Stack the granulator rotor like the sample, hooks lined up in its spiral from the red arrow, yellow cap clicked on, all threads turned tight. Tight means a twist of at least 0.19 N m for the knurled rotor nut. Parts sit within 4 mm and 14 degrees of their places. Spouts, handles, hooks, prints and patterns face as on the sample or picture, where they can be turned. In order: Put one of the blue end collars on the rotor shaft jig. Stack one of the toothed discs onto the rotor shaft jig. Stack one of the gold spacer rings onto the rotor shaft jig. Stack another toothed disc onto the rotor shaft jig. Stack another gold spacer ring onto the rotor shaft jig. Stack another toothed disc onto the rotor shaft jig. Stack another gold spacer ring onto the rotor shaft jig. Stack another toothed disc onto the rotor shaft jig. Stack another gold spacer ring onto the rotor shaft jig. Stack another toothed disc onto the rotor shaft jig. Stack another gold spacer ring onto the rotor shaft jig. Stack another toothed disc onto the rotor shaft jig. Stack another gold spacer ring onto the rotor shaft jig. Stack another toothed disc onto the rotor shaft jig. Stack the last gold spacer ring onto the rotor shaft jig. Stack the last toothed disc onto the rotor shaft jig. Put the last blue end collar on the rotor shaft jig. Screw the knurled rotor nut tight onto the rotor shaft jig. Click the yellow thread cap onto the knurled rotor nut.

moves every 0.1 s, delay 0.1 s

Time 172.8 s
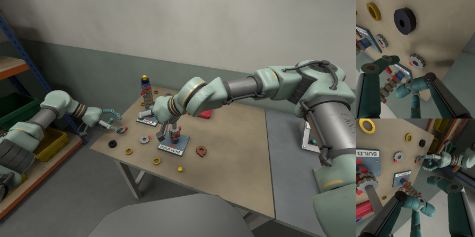C543 R472590348440567544446426540050t500528602i531518647m469518646e577544331 L422627375565574516428567482066t500472602i541476647m460477647e393576296 E491543

R465548489e459539509
R466550489e461543506
R466550489e461546502 Le504497504
R467549490e463548498
R470546491e466544495
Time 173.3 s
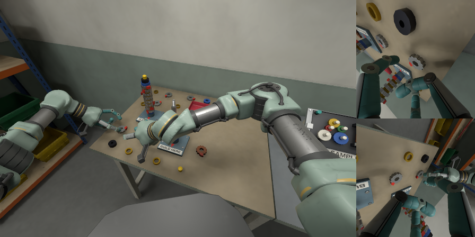C543 R456613344440567544446426539050t500528602i531518647m469518646e559562333 L423626375565574516428567482065t500472602i541476647m460477647e393575296 E491543

R474542491
R482532493500500500500
R489521495
R496510498
hold
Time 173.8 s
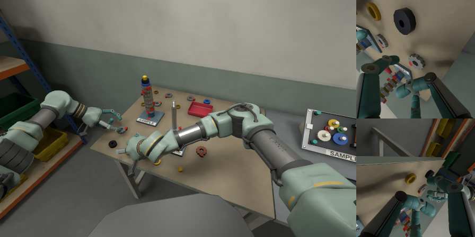C543 R448627342440567544446426540050t500528602i531518647m469518646e551574331 L423627375565574516428567482066t500472602i541476647m460477647e393575296 E491543

R501500499
hold
hold
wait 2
R502498500
hold
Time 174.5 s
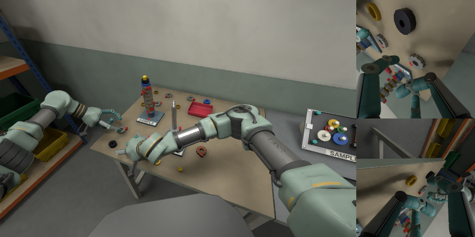C543 R448627342440567544446426540050t500528602i531518647m469518646e551575331 L423627375565574516428567482066t500472602i541476647m460477647e393575296 E491543

hold
hold
R501498499
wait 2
R501502498
R502507498
